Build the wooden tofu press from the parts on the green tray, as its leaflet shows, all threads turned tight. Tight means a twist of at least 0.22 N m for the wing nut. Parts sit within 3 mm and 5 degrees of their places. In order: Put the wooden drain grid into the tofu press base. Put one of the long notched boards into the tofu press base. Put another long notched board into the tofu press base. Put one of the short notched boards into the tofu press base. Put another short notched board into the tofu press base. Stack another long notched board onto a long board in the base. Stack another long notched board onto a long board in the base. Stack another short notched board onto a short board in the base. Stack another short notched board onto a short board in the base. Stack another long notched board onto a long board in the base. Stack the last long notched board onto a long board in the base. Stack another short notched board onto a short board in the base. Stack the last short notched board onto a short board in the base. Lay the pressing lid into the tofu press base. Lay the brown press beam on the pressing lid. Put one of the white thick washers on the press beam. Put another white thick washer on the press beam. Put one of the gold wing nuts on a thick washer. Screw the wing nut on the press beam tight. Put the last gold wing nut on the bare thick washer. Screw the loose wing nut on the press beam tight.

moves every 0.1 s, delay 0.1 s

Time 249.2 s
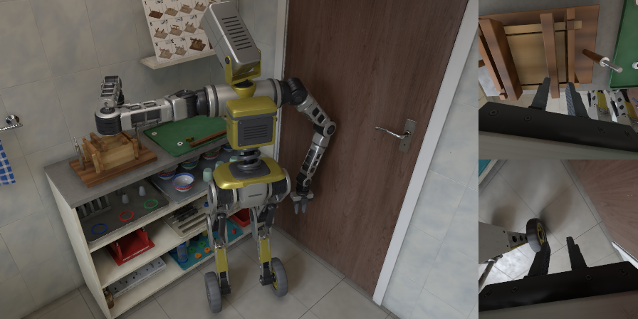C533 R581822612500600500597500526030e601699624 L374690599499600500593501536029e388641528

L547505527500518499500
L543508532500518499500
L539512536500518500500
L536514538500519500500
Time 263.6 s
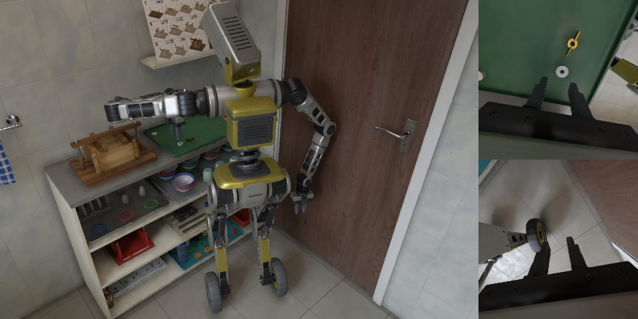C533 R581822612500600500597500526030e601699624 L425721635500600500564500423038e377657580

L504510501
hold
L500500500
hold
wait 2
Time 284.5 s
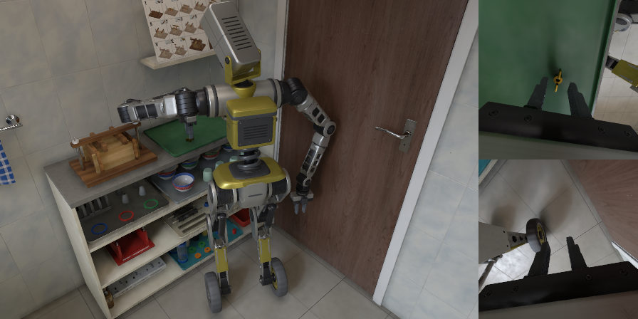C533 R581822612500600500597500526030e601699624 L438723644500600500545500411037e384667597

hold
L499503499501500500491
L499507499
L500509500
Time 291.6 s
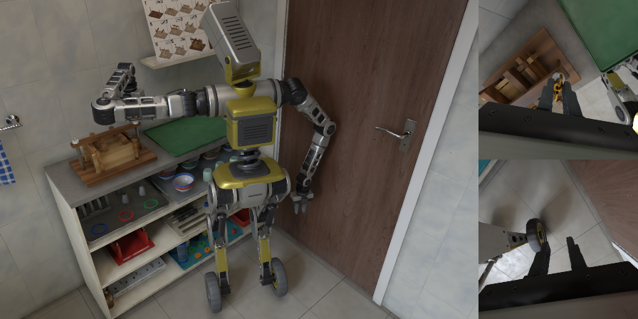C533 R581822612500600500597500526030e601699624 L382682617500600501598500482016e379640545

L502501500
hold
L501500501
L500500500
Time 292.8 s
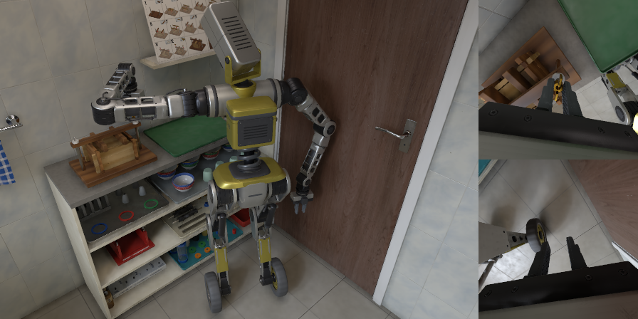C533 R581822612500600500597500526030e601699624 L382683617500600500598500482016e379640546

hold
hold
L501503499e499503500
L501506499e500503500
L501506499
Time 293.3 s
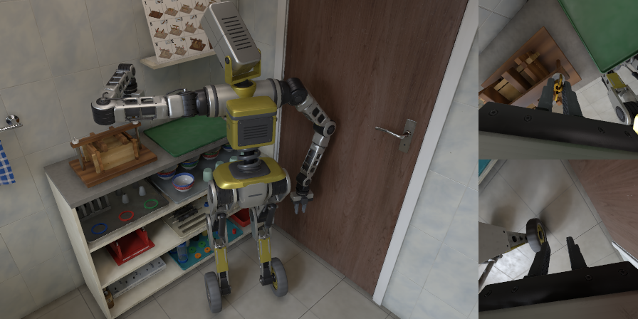C533 R581822612500600500597500526030e601699624 L382684617500600500598500482016e379641546

L501505499500503500500
L501503499500521500500
L501502499499542500500
L501502499499551500500
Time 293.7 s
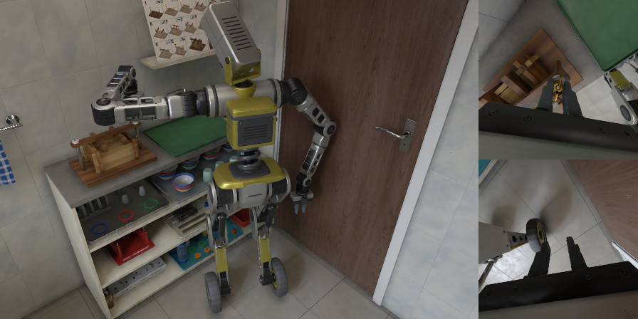C533 R581822612500600500597500526030e601699624 L382685617499600501595501470016e379641545

L501502499499553500500
L501502499499554500500
L501502499499554500500
L501502499500553500500
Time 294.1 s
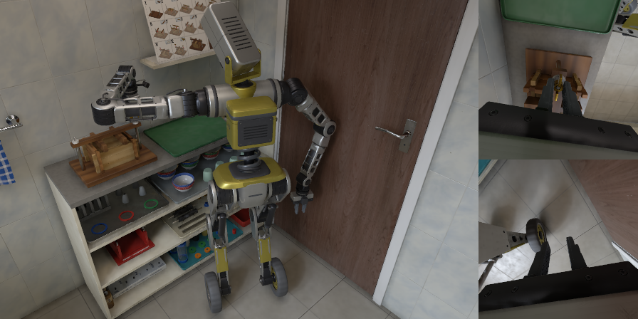C533 R581822612500600500597500526030e601699624 L382685617500600500547501412016e379641545

L501502499500549500500
L501502499499532500500
hold
hold
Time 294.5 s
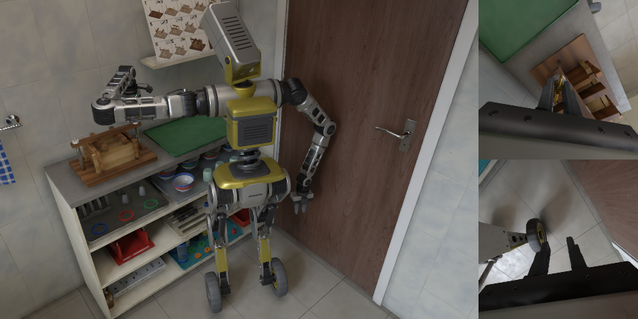C533 R581822612500600500597500526030e601699624 L382685617499600501484500401016e379640545

hold
L501502499500501499526
hold
hold
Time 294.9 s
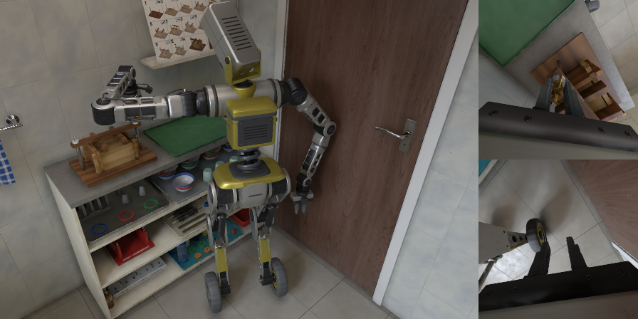C533 R581822612500600500597500526030e601699624 L382686617500600501482500402021e379640545

hold
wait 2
L500496501
L500492504
L497491507
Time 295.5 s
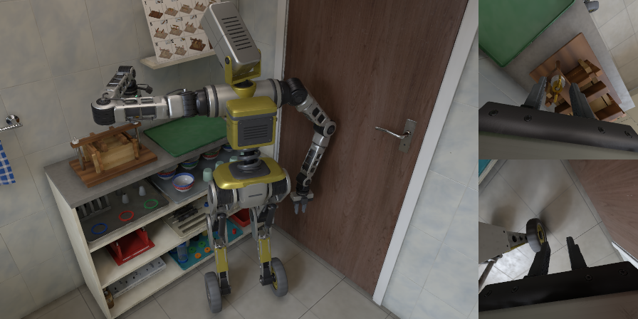C533 R581822612500600500597500526030e601699624 L382685617500600500482500402042e379640545

L494494509499498500500
L488497511500491500500
L485499513500485500500
L490500515500482500500
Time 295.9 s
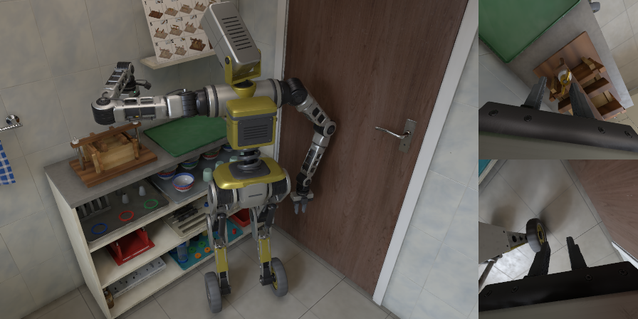C533 R581822612500600500597500526030e601699624 L380683621500600500487500401042e378642550

L498501515500481501500
L506500515500481501500
L513500511500481500500
L517500504501481500500
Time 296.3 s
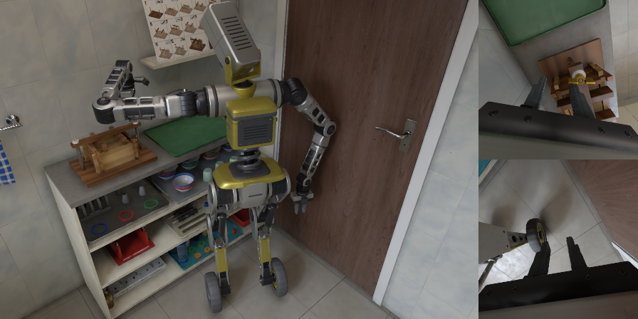C533 R581822612500600500597500526030e601699624 L378683626500600499515499401042e376644557

L518500498501480500500
L512500490500480500500
L505500485500481500500
L497501481500481499500
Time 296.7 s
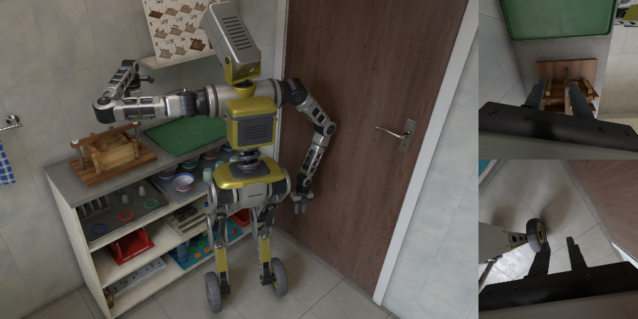C533 R581822612500600500597500526030e601699624 L384683626499600500543501410041e376644556

L490501479499481499500
L483500481499481500500e504495481
L478500485499481500500e504498485
L478500492500481500500e502500492
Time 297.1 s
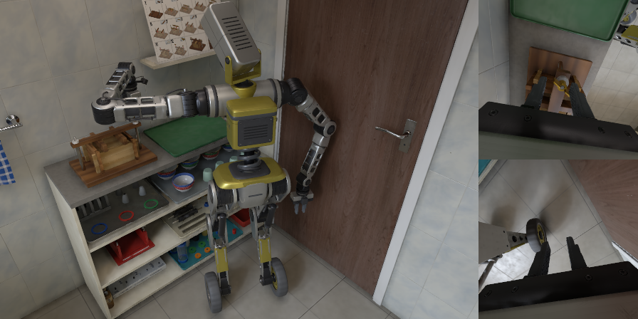C533 R581822612500600500597500526030e601699624 L381683619500600500567500426042e378641548

L480501500500481500500
L486500508500481500500
L492500514500481501500
L500500517500481501500
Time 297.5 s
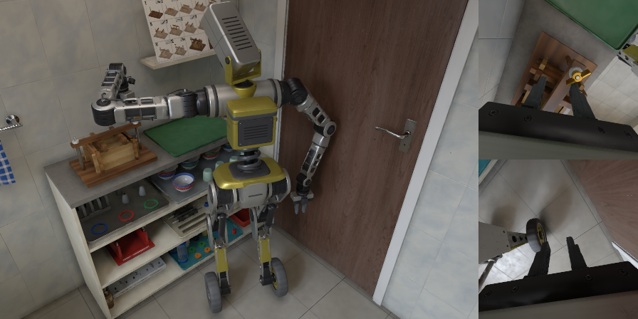C533 R581822612500600500597500526030e601699624 L373683617501600500585499448043e379642547

L507500517500481500500
L512500513501481500500
L515501505501481500500
L515500494500481500500
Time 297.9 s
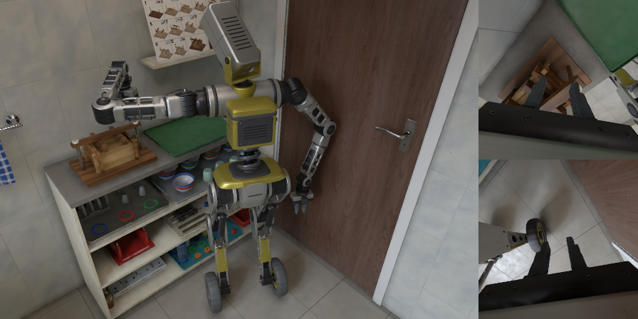C533 R581822612500600500597500526030e601699624 L374683623500600500596500471042e377643553

L514500486500481500500
L511500479500481500500
L506500475500480499500
L498500475500480499500
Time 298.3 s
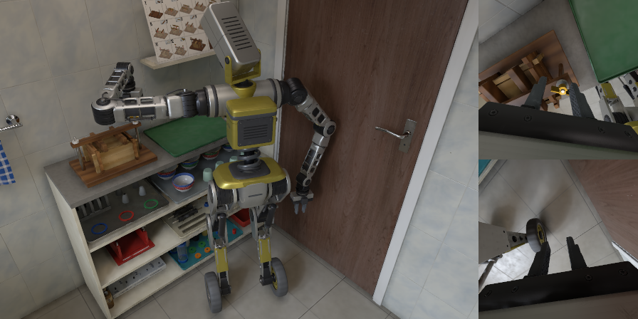C533 R581822612500600500597500526030e601699624 L380683619499600500600501503042e378642548

L493500478500481500500
L488500486500482500500
L485500494499481500500
L484501503499481500500
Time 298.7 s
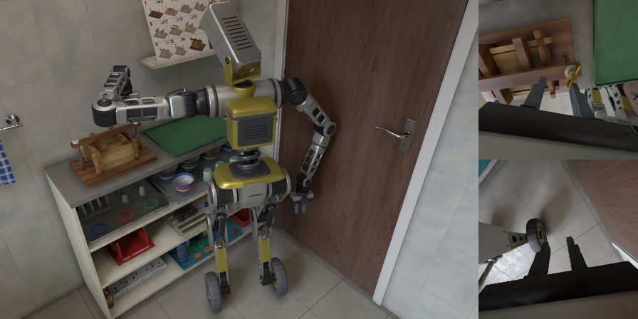C533 R581822612500600500597500526030e601699624 L379683611500600501596500529043e382639538

L486501510500481500500
L491500515500481500500
L498500517500481500500
L507500515500481500500
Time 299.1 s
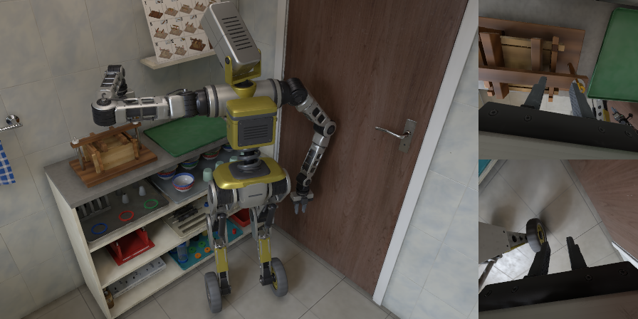C533 R581822612500600500597500526030e601699624 L372683613500600500582500558042e380639542

L514500509500481501500
L520500502501481501500
L523500496501481500500
L523500489500481499500
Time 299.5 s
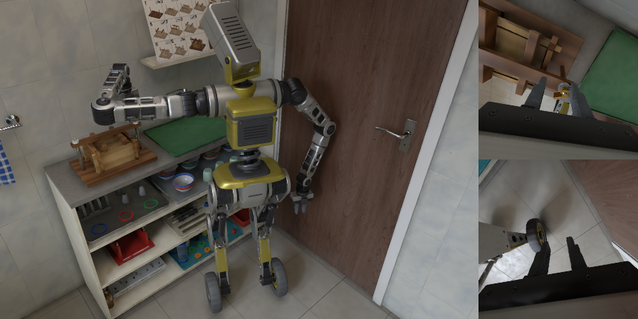C533 R581822612500600500597500526030e601699624 L377683617499600500562501578042e379640546

L520500483500481499500e506498484
L513500481500481500500
L504500482500481500500
L495501486500481499500
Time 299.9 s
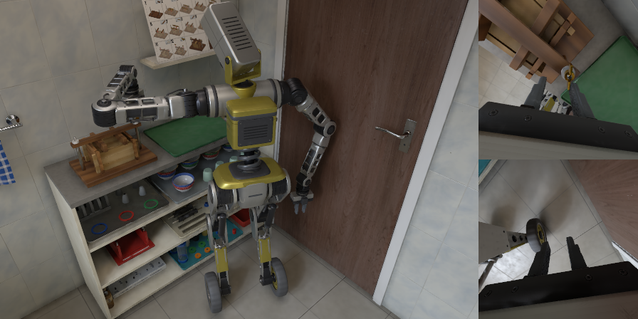C533 R581823612500600500597500526030e601699624 L385683612499600500540500592042e382639539

L488500489500481499500
L483500496500481500500
L482500502499480500500
L485500509499480500500
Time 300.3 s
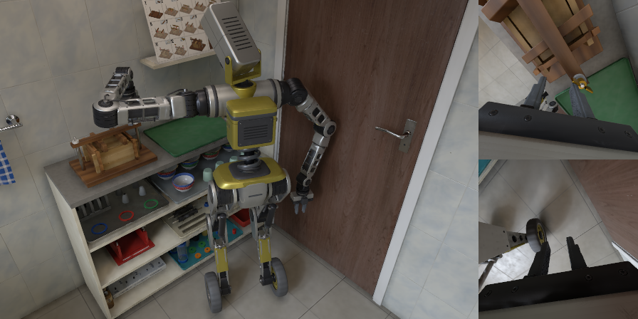C533 R581822612500600500597500526030e601699624 L382683607500600501509499600042e384637535

L493501514500481500500
L503501516500481501500
L510500517500481501500
L518500516501481500500
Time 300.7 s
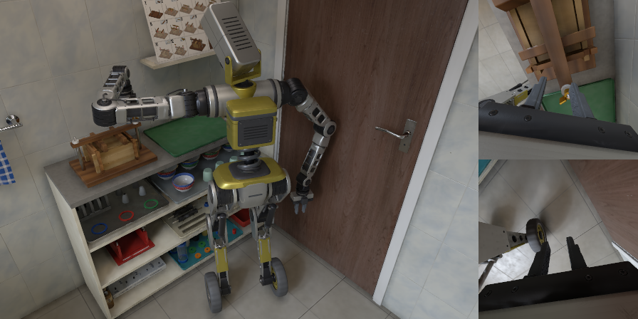C533 R581822612500600500597500526030e601699624 L379683611500600499480501598041e381639540

L522499513501482500500
L517495508501485500500
L507491503500488500500
L499492500500489499500
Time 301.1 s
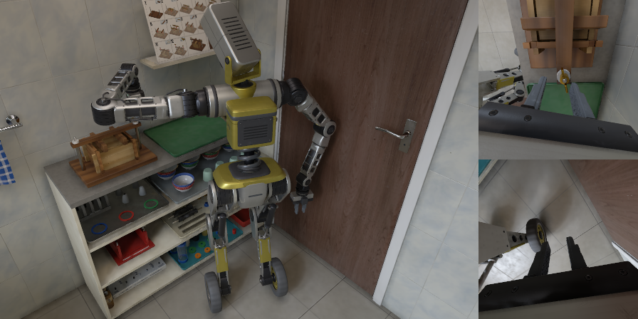C533 R581822612500600500597500526030e601699624 L386683616499600500454500589042e379640545

L496496501500489499500
L495498502500489500500
L495499502500489500500
L496499501500489500500
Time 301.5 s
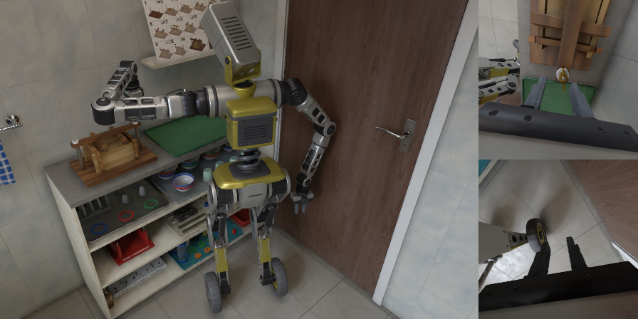C533 R581822612500600500597500526030e601699624 L385680617500600500440500580042e379641546

L496500500500489500500
L496500501500489500500
L497500501500490500500
L499500501500494500500
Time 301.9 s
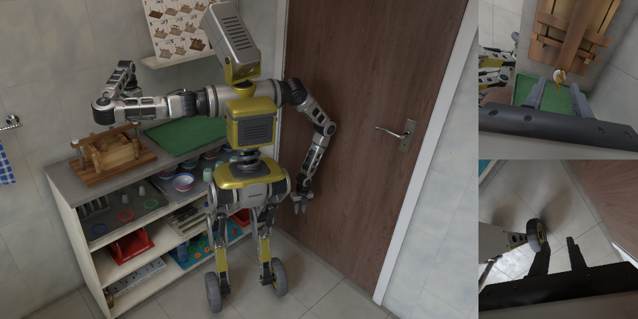C533 R581822612500600500597500526030e601699624 L383680617500600500427500569042e379641547

hold
hold
L500506500500499500486
L500511499500498500500
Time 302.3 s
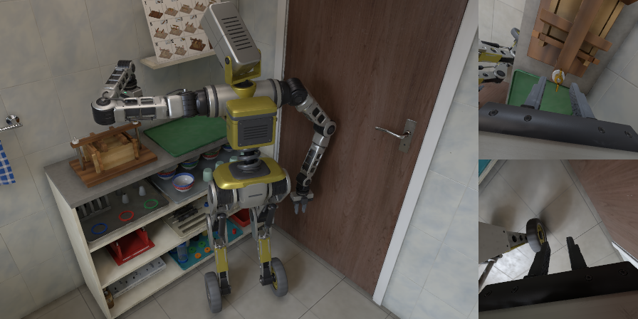C533 R581822612500600500597500526030e601699624 L382680617500600500424500565042e379641547

L499513499500498500500
L500512500
L500509501
L500505500
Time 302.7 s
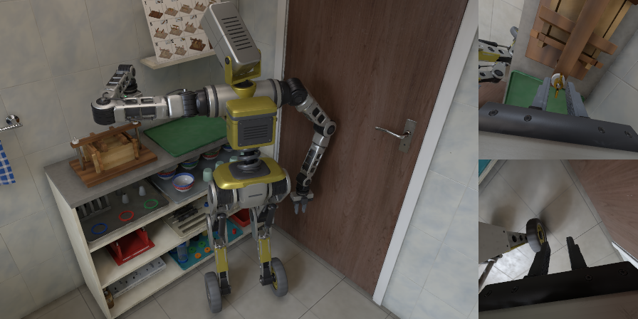C533 R581822612500600500597500526030e601699624 L382685617500600500422500563028e379640546

L500503500
hold
L500500500
hold
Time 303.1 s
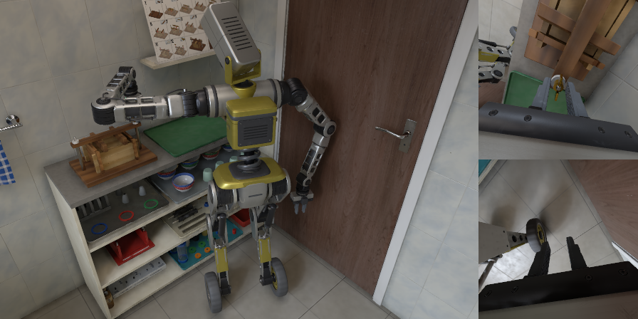C533 R581822612500600500597500526030e601699624 L382687617500600500422500563028e379640546

hold
hold
L500500500500500500472
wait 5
L500500500500521500500
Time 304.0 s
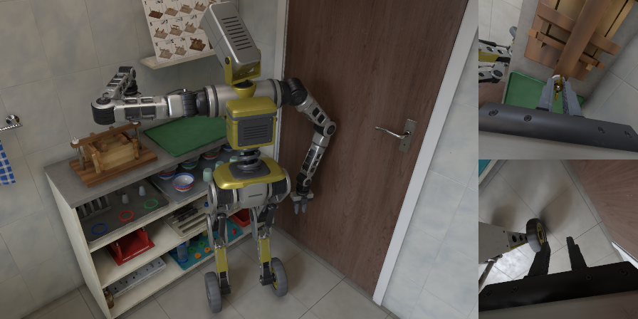C533 R581822612500600500597500526030e601699624 L382687617500600500422500563016e379640546

L500500500500542500500
L500500500500551500500
L500500500500551500500
L500500500500551500500
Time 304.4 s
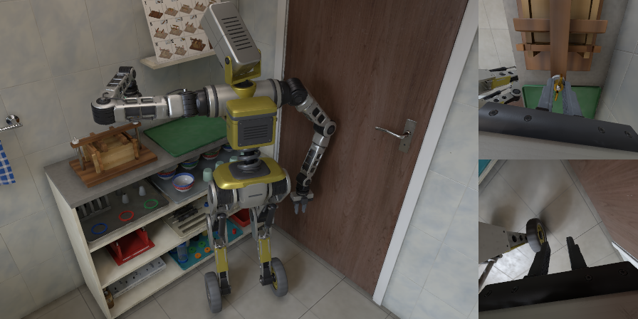C533 R581822612500600500597500526030e601699624 L382687617500600500453500588016e379640546

L500500500500551500500e499502500
L500500500500551500500
L500500501500551500500
L500500501500551500500
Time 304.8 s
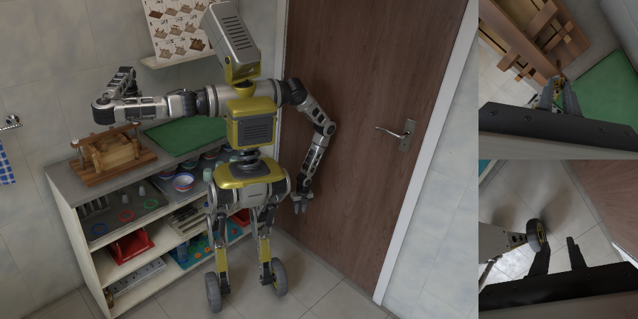C533 R581822612500600500597500526030e601699624 L382687617500600500536500593016e379640546

L500500501501552500500
L500500501501552500500
L500500501500551500500
L500500501500551500500
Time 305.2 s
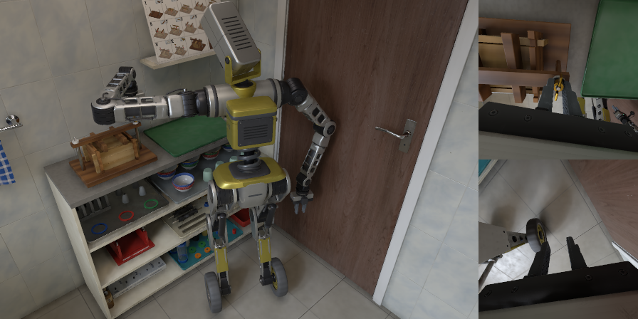C533 R581822612500600500597500526030e601699624 L382687617500600500591500542016e379640545

L501500501500551500500e499503501
L501500501500551500500
L501500501500550500500
L501500500500545500500
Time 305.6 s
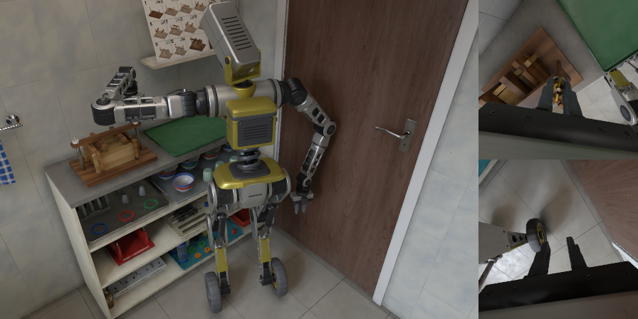C533 R581822612500600500597500526030e601699624 L382687617500600500595500468016e379641546

L501500500500539500500
L500500500500536500500
L500500500500533500500
L500500500500521500500
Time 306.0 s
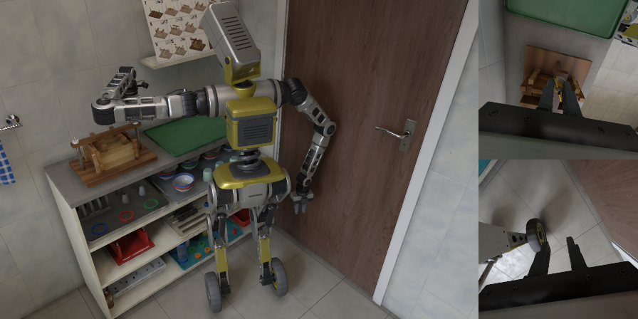C533 R581822612500600500597500526030e601699624 L382687617500600500560500420015e379641546

L500500500500509500500
hold
hold
L500500500500501500520
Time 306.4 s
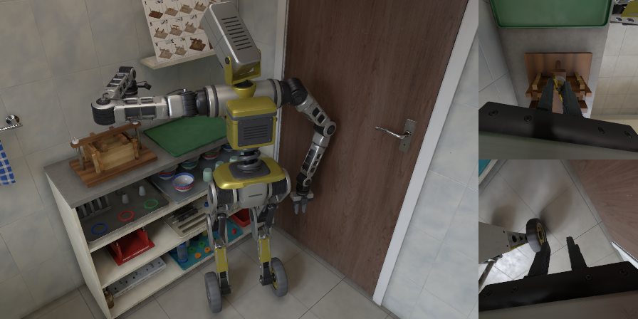C533 R581822612500600500597500526030e601699624 L382687617500600500544500410016e379641546

hold
hold
hold
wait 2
L500491500
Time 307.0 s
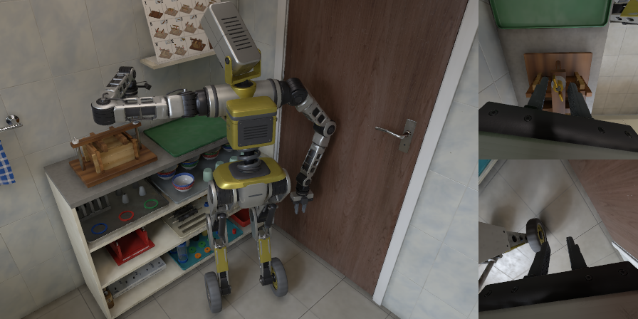C533 R581822612500600500597500526030e601699624 L382687617500600500543500410036e379641546

L501482500
L502481501
L504485503500499500500
L511494507500497500500
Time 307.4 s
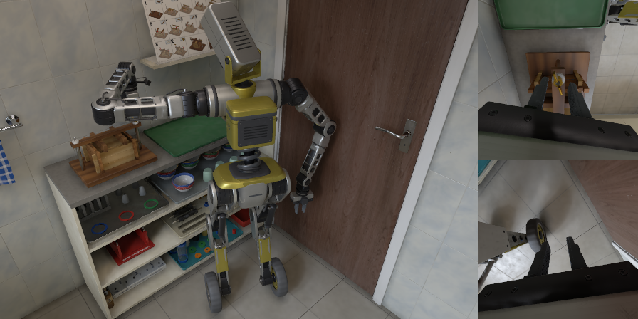C533 R581822612500600500597500526030e601699624 L383681617500600500543500410036e379641547

L519502511500496500500
L527510517500494500500
L534516522500491500500
L540519524500490500500
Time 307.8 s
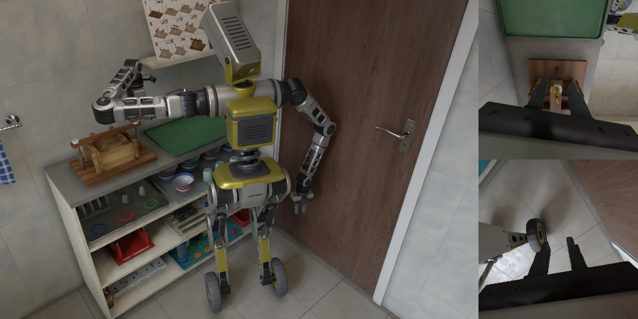C533 R581822612500600500597500526030e601699624 L390681622500600500549500413036e377643553

L544519526500490500500e496512542
L544518527500489500500
L543518529501489500500
L542520529500489499500
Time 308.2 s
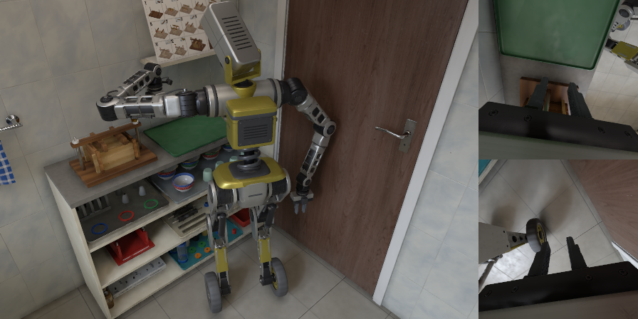C533 R581822612500600500597500526030e601699624 L408689634499600500562500422036e375649571

L541519530500489499500
L540519531500489500500
L540519531501489500500e519513546
L540519532501490500500
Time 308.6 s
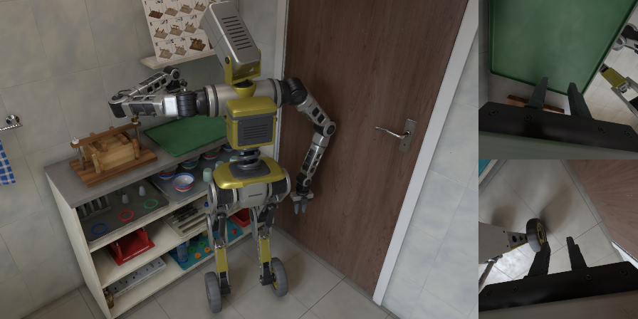C533 R581822612500600500597500526030e601699624 L426697647500600499574500433036e380657593

L540518532501490500500
L540518532500489499500
L539518531500489499500
L536517529501490500500
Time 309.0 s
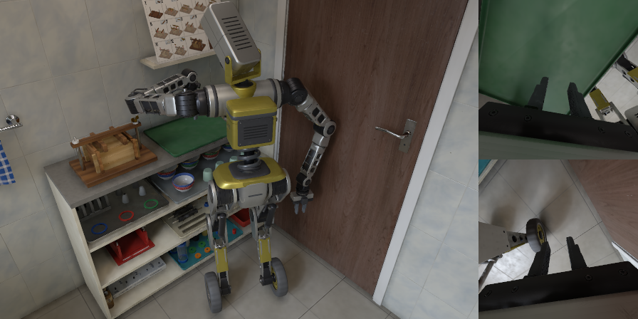C533 R581822612500600500597500526030e601699624 L444706661500600499584500445036e392662612

L531515525501492500500
L523511519501495500500
L515508513501497500500
L508504507
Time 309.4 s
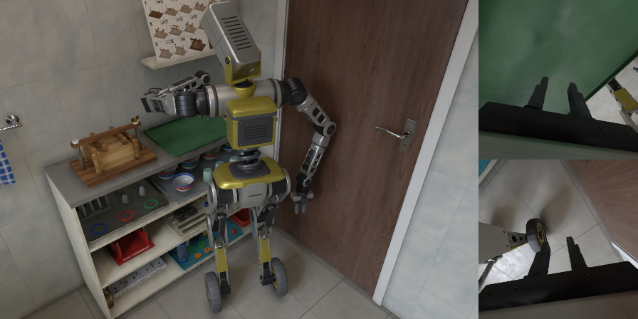C533 R581822612500600500597500526030e601699624 L457712672499600500590500456036e404666624

hold
hold
hold
hold
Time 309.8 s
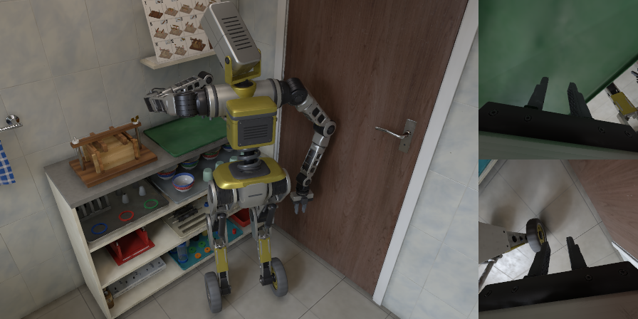C533 R581822612500600500597500526030e601699624 L459713673500600500590501457036e406667625

hold
hold
L499500500
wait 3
B500500497
B500500488
B500500476
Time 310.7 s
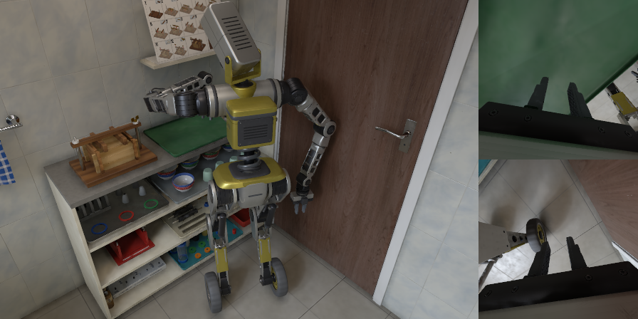C533 R581822612500600500597500526030e601699624 L459713673500600500590501457036e406667626

L501499500 B500500464
B500500453
R500500499 L501500500 B500500443
B500500435
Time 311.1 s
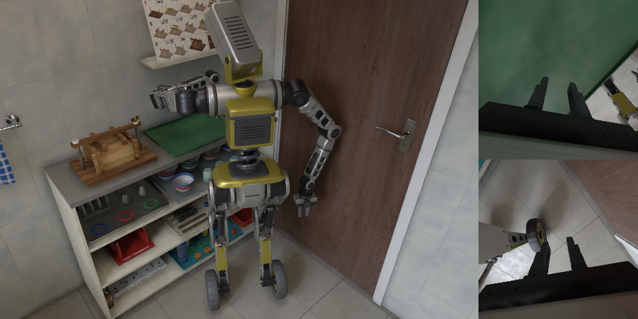C533 R584822606500600500598500518030e606699614 L468713677500600500586500449036e412667635

L501500500 B500500429
B500500426
B500500424
L500500500 B500500423
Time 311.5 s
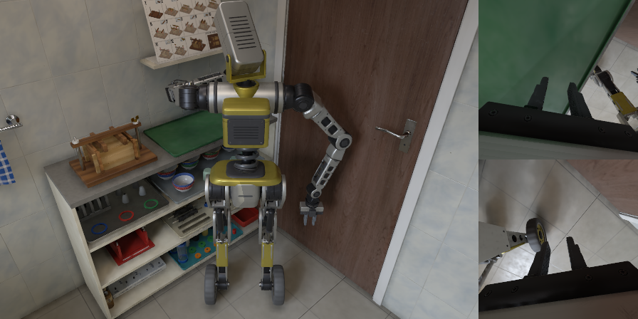C533 R590822590500600500600500498030e613699592 L490713683500600500574500433036e428667654

B500500425
B500500430
B500500437
B500500446
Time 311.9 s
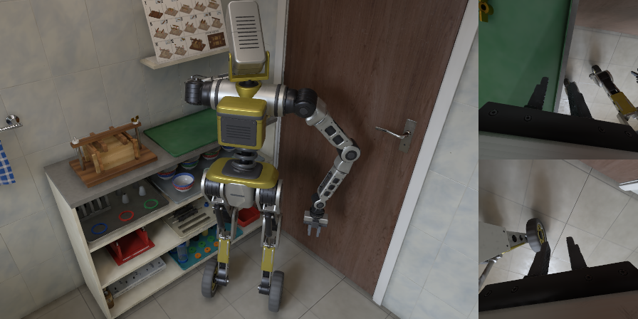C533 R591822570500600500597500475030e615699568 L516713684500600501557501418036e448667669

B500500456
L499500500 B500500466
B500500478
B500500490
